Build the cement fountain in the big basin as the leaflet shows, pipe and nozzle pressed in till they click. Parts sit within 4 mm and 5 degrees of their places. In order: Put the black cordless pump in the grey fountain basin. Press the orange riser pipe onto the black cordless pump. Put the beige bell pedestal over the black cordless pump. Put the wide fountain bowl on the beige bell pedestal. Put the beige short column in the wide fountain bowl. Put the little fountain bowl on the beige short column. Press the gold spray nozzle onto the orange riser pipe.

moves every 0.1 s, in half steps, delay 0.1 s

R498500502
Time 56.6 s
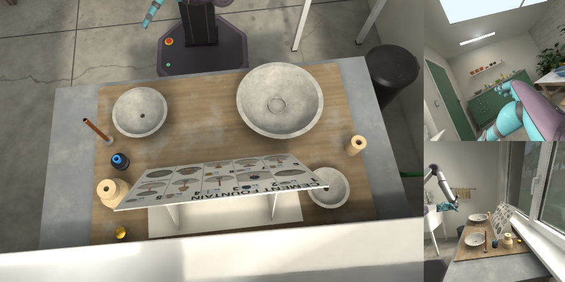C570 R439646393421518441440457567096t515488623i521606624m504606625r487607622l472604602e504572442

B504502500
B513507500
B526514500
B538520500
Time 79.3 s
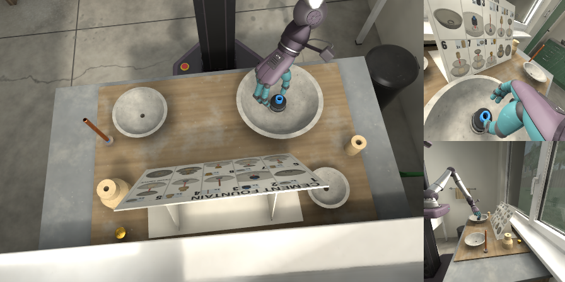C570 R528694351512598482413501451040t515519625i524575626m506574625r490540566l479539559e541567420

R388466482504522499500t500503500i500495500m500496500
R381464481504524501500i500498500m500499500
R381462481504522501500t501508498i500496499m500496499r500500499l500501499
R381464481504522501500t500503499m500498499r500500501l500501500
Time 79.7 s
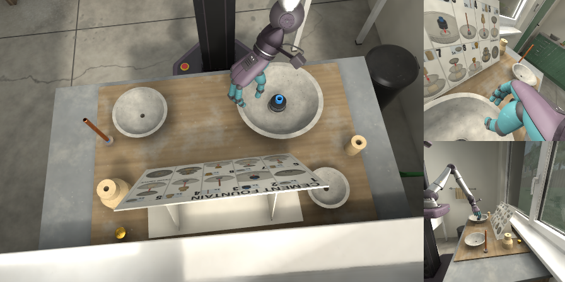C570 R508688348509598483407502463032t515523625i524570626m506570625r490540566l479539559e530562415

R381464479504522501500t500507498i500495499m500496499r500500498l500501499e429478473
R381464479504522501500t500497501i500501501m500501501r500500501l500500501
R381464479504522501500t500497501i500502501
R381462479504522501500r500500501
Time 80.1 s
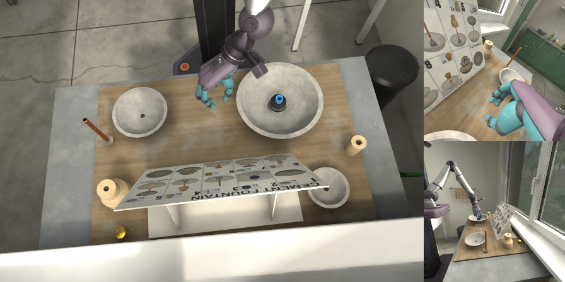C570 R487682343506599485403503476026t515527624i524567625m506568625r490540565l478539559e518558410

R381462481504524501500
R381462479504524501500
R381464481504522501500
R381464479504522501500
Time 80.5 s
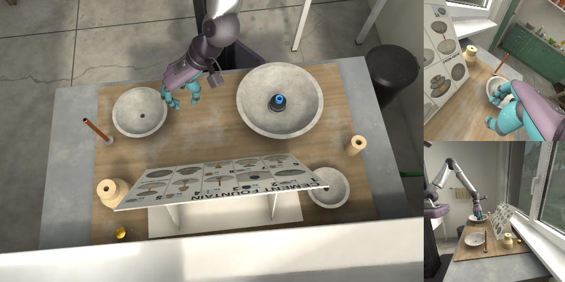C570 R465675339504599487400502490029t515525624i524569626m506569626r490540566l478539560e507557406

R381464481504522501500
R381464481504522501500e441508471
R381464481504522501500
R381464479504522501500
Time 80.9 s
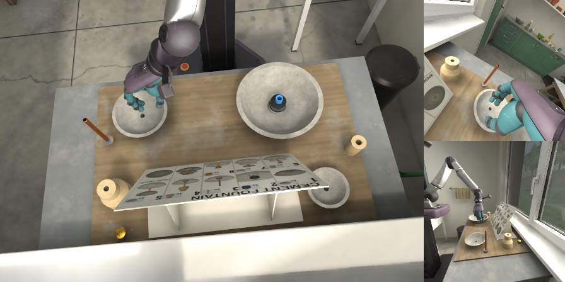C570 R444669335502599489400502504029t515524624i524569626m506569626r490540566l478539560e497558402

R383464478504522501500
R383466478504524501500
R383468480502524502500
R394484483504524501500
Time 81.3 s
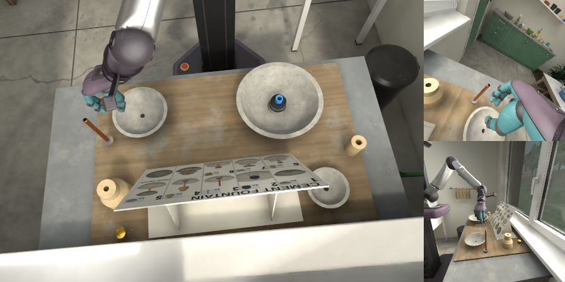C570 R422663331500600492402501519029t515524624i524569626m506569626r490540566l478539560e487563395

R411504486504522501500
R444522491502518500500
R473528496500512500500
R492518501
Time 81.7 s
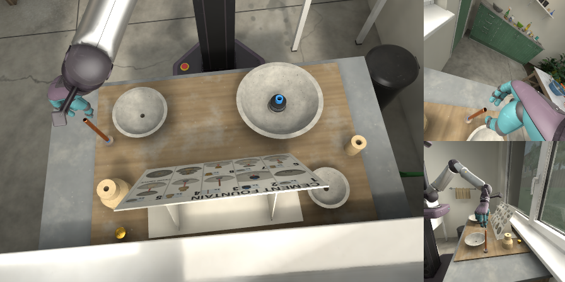C570 R408664328499600495405501531029t515525624i524569626m506569626r490540566l478539560e480570388

R500508502
hold
hold
hold
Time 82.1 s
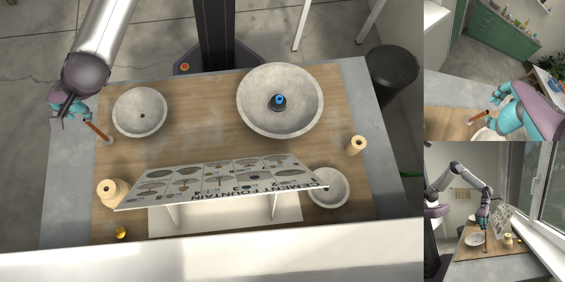C570 R408666328499600495406500533029t515524624i524569626m506569626r490540566l478539560e480571387

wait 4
R500498502
hold
hold
R500510502
R500526502502500500500
R500550502
R500568502e494532475
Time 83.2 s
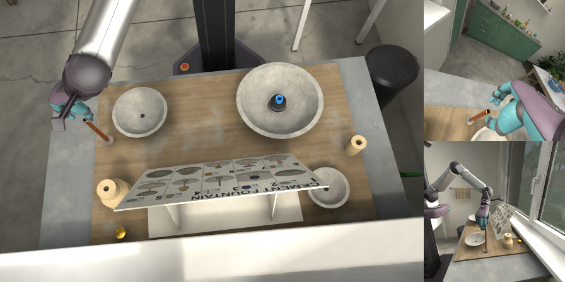C570 R408669328499600495405500533029t515524624i524569626m506569626r490540566l478539560e480573386

R501580504e493540471
R501584504e493544469
R500578502e495544470
R500568502t500505500i500494500m500495500e496540472
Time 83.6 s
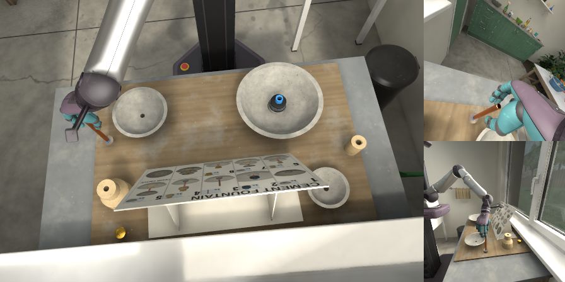C570 R408683328499600496406500533029t515524624i524569626m506569626r490540566l478539560e479580380

R500550502e497532480
R500534502t500505500i500494500m500494500e498524486
R500518502t500504500i500494500m500494500e499514492
Rt500504500i500494500m500494500e499506496
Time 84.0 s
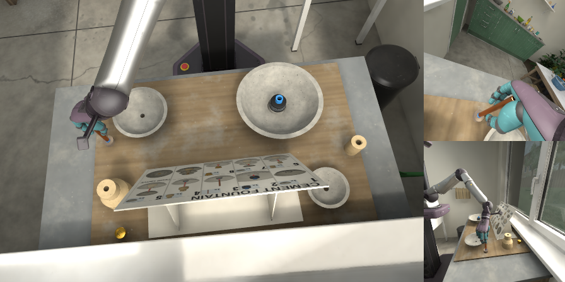C570 R408692328499600496406500533019t515529624i524563626m506563626r490540566l478539560e479585378

Rt500504500i500494500m500494500
Rt500504500i500493500m500494500
Rt500504500i500494500m500494500
Rt500504500i500494499m500494499
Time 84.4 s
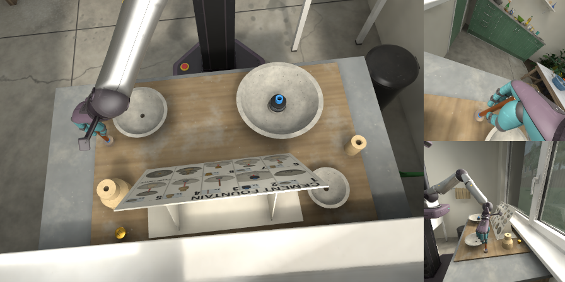C570 R408693328499600496406500533007t515534624i524556626m506556626r490540566l478539560e479585377

Rt500503499i499497499m500499499
Rt500507497i499497498m500498498r500500498l501500498
Rt501511496i499496498m500497497r500500497
Rl501500497
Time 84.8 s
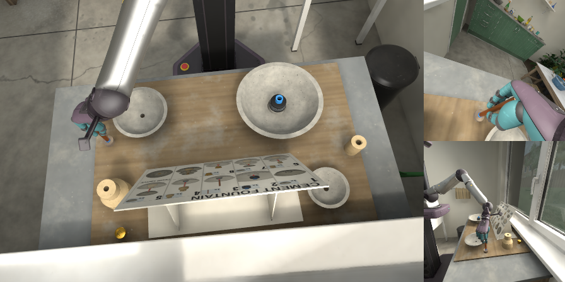C570 R408693328499600496406500533005t515534624i524554626m506555625r490540565l479539559e479585377

Ri499495498m499495498r500500497l501500497
R500498502r500500497
Rl501500498
Rr500500497l500500498
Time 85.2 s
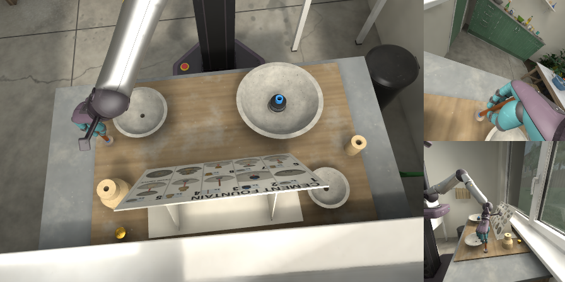C570 R408693328499600496406500533003t515535624i524553625m506554625r490540562l479539556e479585377

hold
Rt501510497r500501497l500500498
hold
Rr500501498l500501498
hold
R500496502
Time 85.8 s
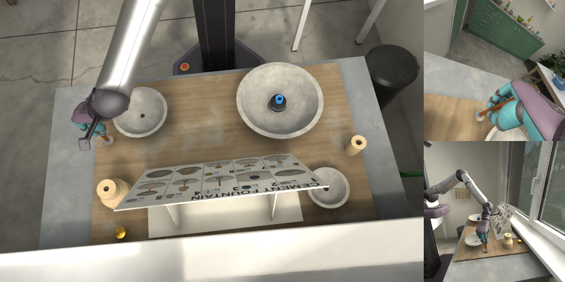C570 R408693328499600496406500533003t515535624i524553625m506554625r490541557l479540552e479585377

R500486502r499501499l500501499
R500470502
R505448503500498502500
R511428504500496502500r500502499l500501499
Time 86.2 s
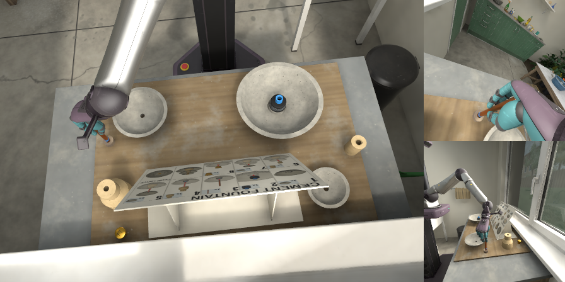C570 R408688328498600495405500533003t515535624i524553625m506554625r490542557l478541551e479582379

R528414508500490500500
R544406511500484500500
R565404514500478500500e535422565
R582408517500474500500
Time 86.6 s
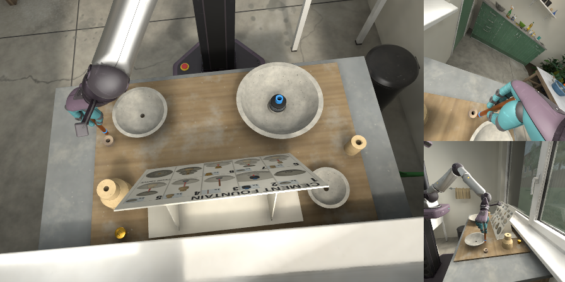C570 R415672330498600495403500524003t515535624i524553625m506554625r490543556l478542550e485570388

R600426520502472500500
R613446522502470500500
R621470523502470498500
R625486524500472498500
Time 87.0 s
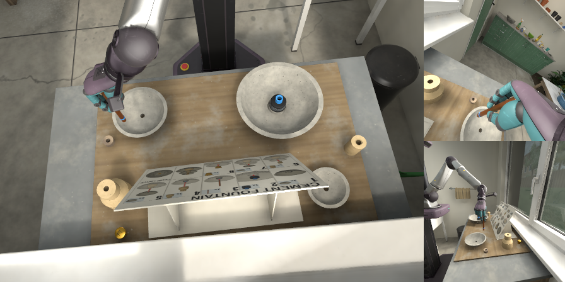C570 R435661333499600496400500506003t515535624i524553625m506554625r490543556l478542550e494558402

R626496526502472498500
R628498528502472500500
R628500526502472500500
R628500526500472500500e524478549
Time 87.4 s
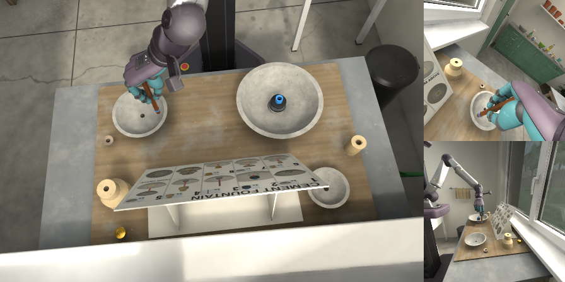C570 R458661338500600496401500488003t515535624i524553625m506554625r490543556l478542550e502553412

R628500526500472498500
R628498526500472498500
R628498526502472498500
R626498526502472498500
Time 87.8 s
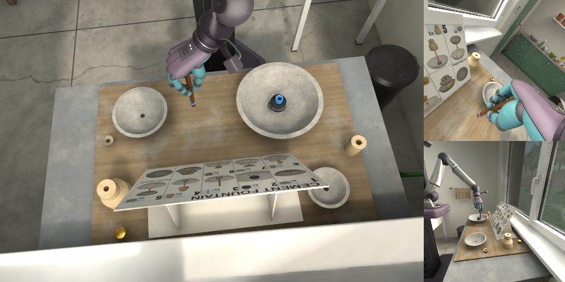C570 R482661342501600496404500471003t515535624i524553625m506554625r490543556l478542550e505549420

R626500526502472498500
R626500526500472500500
R628500526500472500500
R626502526502472498500
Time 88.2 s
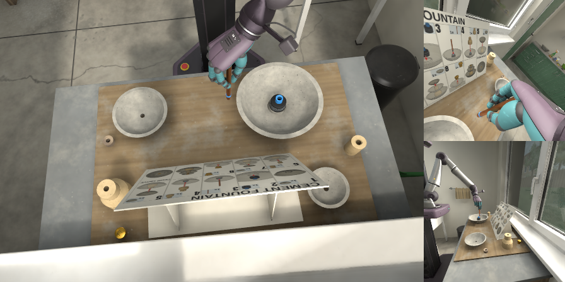C570 R505661347502600497411500454003t515535624i524553625m506554625r490543556l478542550e509548425

R623512525502472498500
R620524525502472498500
R609540523500476500500
R592550520500478500500
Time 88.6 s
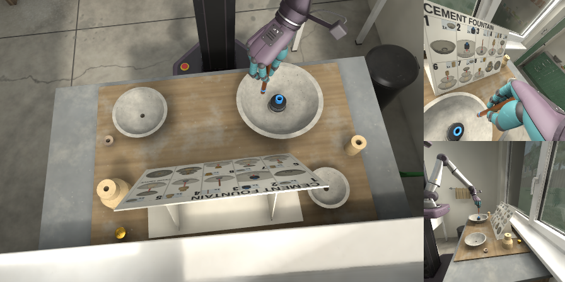C570 R527665351503600498420501440003t515535624i524553625m506554625r490543556l478542550e516550425

R559550513500486498500
R528542508500492498500
R507524503
hold
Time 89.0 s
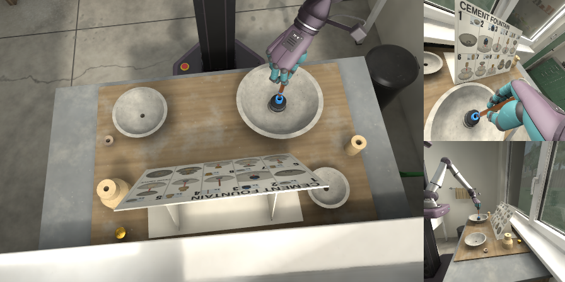C570 R535673353503600499424501435003t515535624i524553625m506554625r490543556l478542550e522554423

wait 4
R496498503
R494498503
hold
R496498501i498494498m500497499
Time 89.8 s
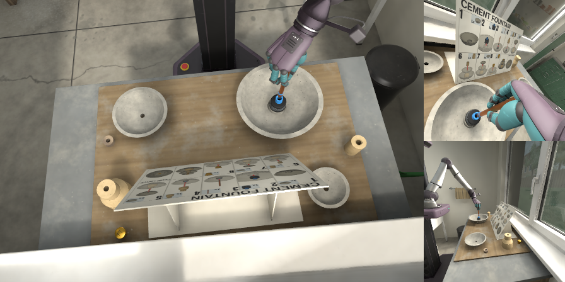C570 R535673353503600498424501435003t515535624i524553625m506554625r490543556l478542550e522554423

hold
hold
hold
R500504502t501507498i499496499m500498499l501500501
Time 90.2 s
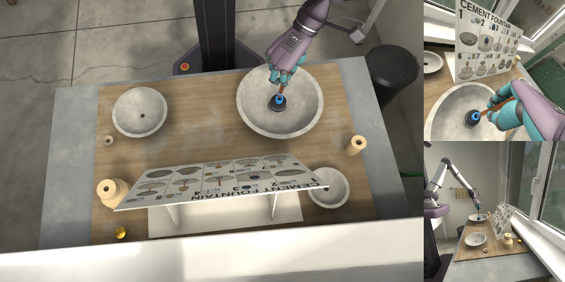C570 R535673352503600498424501435003t515535624i524553625m506554625r490543556l478542550e522554422

R500510502r500499501
R500516500
R500516500l500499501
R500516502
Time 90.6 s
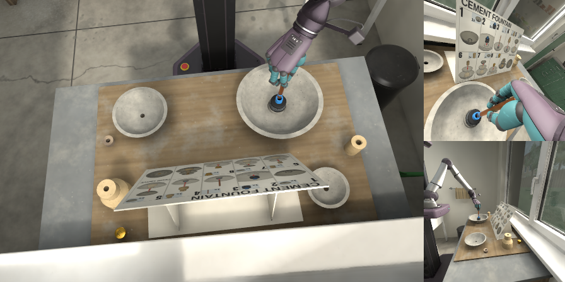C570 R535676352503600499424501434003t515535624i524553626m506554625r490542557l478542551e524555421

R498518502
R498518502
R498514502
R498508502
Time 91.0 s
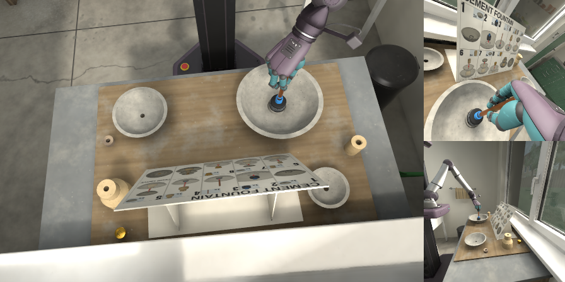C570 R536679352503600499424501435003t515535624i524553626m506554625r490542557l478541552e526557420

hold
hold
R498504502
R498508502
R498512502
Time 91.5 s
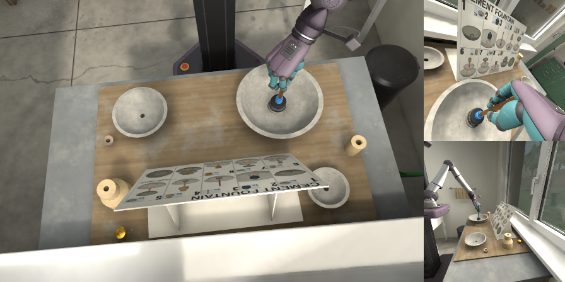C570 R536680352503600498424501435003t515535624i524553626m506554625r490542557l478541552e526558420

R498516502t502509498i499495498m500497499
R498520502t502510497
R498522502r500501499l500501499
Rt500509497m500496498
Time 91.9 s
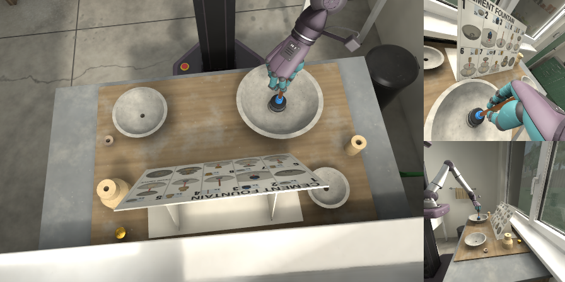C570 R535681352503600498424501435002t516535624i524552625m506554625r490542557l478541552e527558419

hold
R500510502
R500502502
R498494502
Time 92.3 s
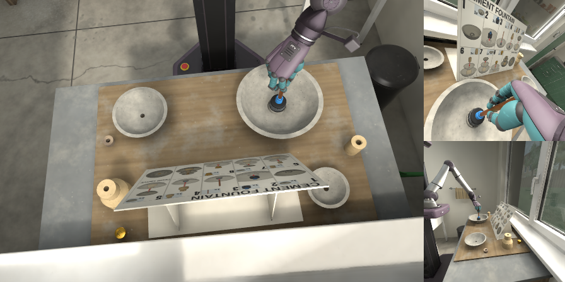C570 R536681352503600498424501435003t515535624i524552625m506554625r490543556l478542551e527558419

R498486502
hold
hold
R498494502
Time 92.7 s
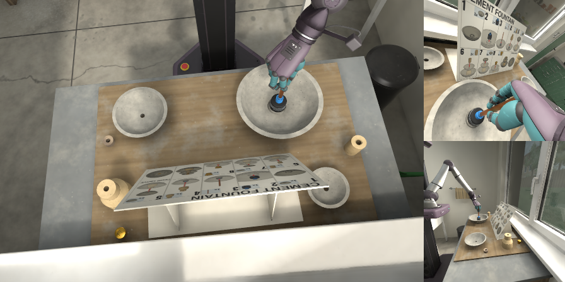C570 R536679352503600499424501435003t515535624i524552625m506554625r490543556l478542551e526557420

R498496502
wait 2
R498500502
R498506502t501508498
Rt500504499i499498499m500498499
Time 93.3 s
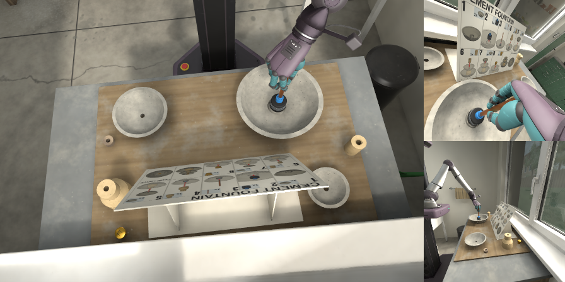C570 R536680352503600498424501434003t515535624i524552625m506554625r490543556l478542551e526557420

Rt500499500i500501500m500501500
Rt500497500i500503500m500503500
Rt500495500i500504500m500505500
Rt500491500i501509499m500511500r500499502l500499501
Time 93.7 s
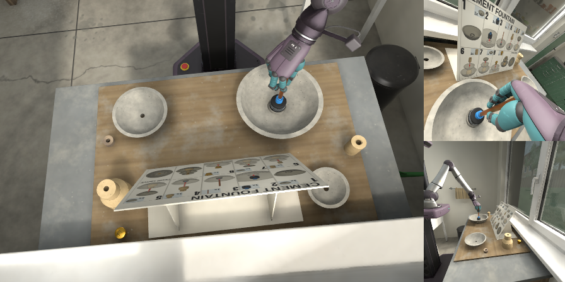C570 R536680352503600498424501435009t515532624i524555625m506557625r490543556l478542551e527557420

Rt500495500i500512500r500498506l501498505
Rt500498500i500509500m500506500r500499504l501499504
Rr500497504l501498506
R498494502t500499500i499503500m500502500r500498504
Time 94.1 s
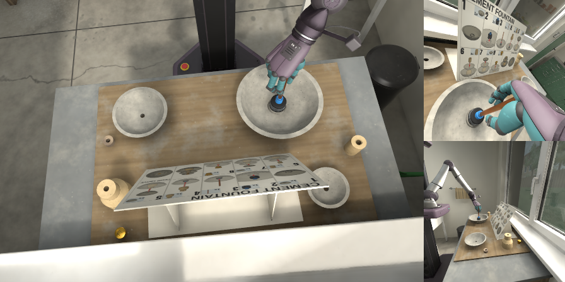C570 R536680352503600498424501435023t515527624i524565625m506566625r490541561l478540555e527557420

R498484502l500499504
R498466502t500497500i500503500m500503500
R496448503i500502500r500500502
R496430503r500501501
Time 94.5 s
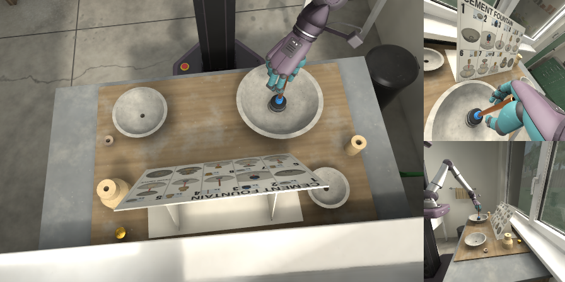C570 R536675352503600498424501435028t515525624i524568625m506568625r490539565l478539559e524555422

R498418502r500501501
R498414502
R498418502r500500501
R496434503
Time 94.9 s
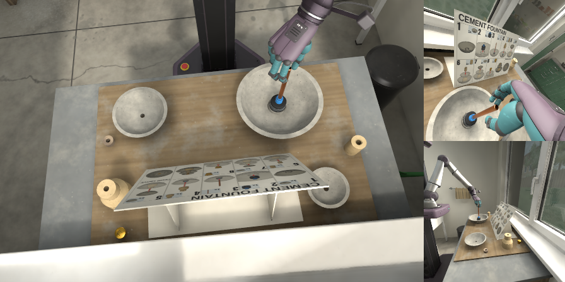C570 R536660352503600498425501434029t515525624i524569625m506569625r490540566l478539559e516549428

R498452502
R498472500
hold
hold
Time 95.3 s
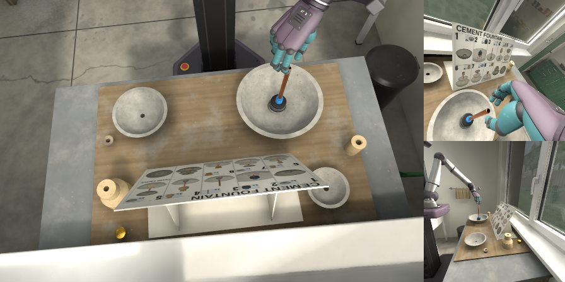C570 R536654352503600498425501434029t515525624i524569625m506569625r490540566l478539559e513548431

hold
R484500503500502498500t500491500i500509500m500509500
R466500505498506498500t500481500i500519500m500520500
R436498506494512499500t500482500i500518500
R410498508492518499500
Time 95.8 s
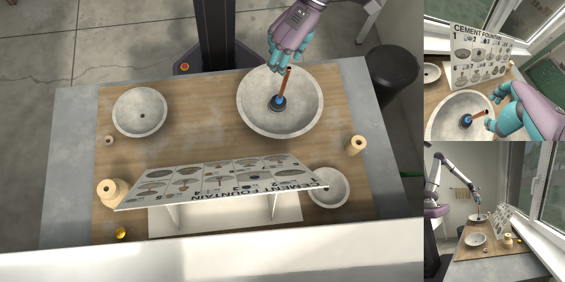C570 R532654353504600498423501436053t515513624i524581625m506582625r490540566l478539559e511547432

R388498510490522500500
R376498510489526498500
R371498504489526498500
R368500499489526498500
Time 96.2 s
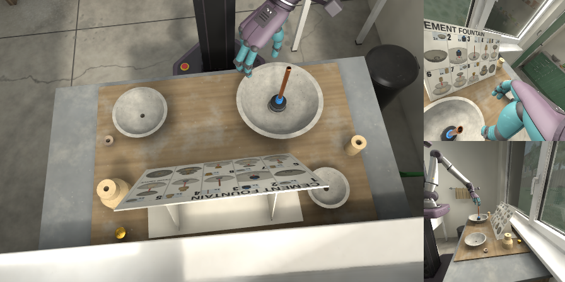C570 R512654353504600491415499448068t515505624i524588625m506589625r490540566l478539559e504544436

R369500491488526500500
R370500484488528500500
R372498474488528500500
R375500467488528498500
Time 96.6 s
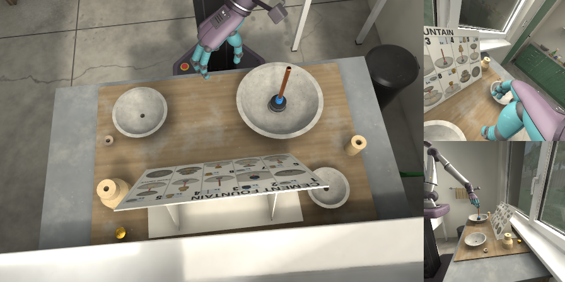C570 R489654351503599483407496463068t515505624i524588625m506589625r490540566l478539559e501544435

R378500459488526498500
R381500452488526498500e497514446
R384502446488526500500
R387508439488528500500
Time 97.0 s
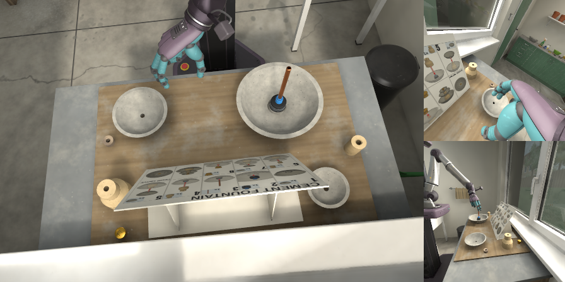C570 R467654342501597476402496479068t515505624i524588625m506589625r490540566l478539559e501546426

R394518434488528500500
R399524429488528500500
R405534424488528498500
R412540419488528498500
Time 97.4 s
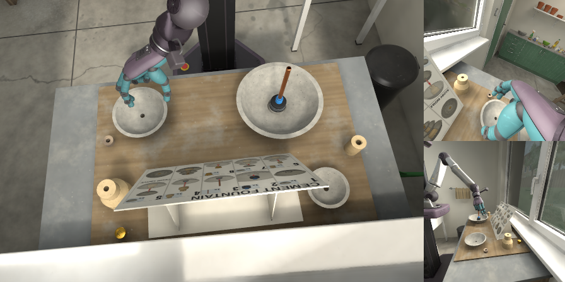C570 R448658329497595470400495497068t515505624i524588625m506589625r490540566l478539559e501554409

R422550415486526498500
R429556412486526500500
R435560411488526500500
R439562411488526498500
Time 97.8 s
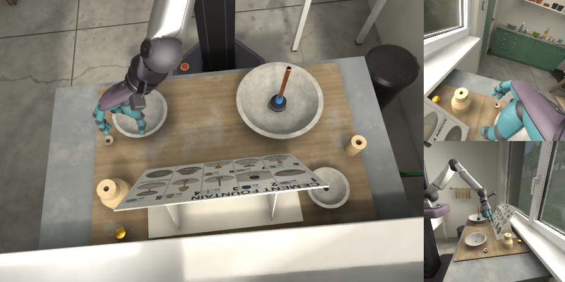C570 R434667313492593463401497514068t515505624i524588625m506589625r490540566l478539559e497568390

R444562416488524498500e459594421
R449556423490522500500e459590434
R463542443492516499500
R476528461494512499500
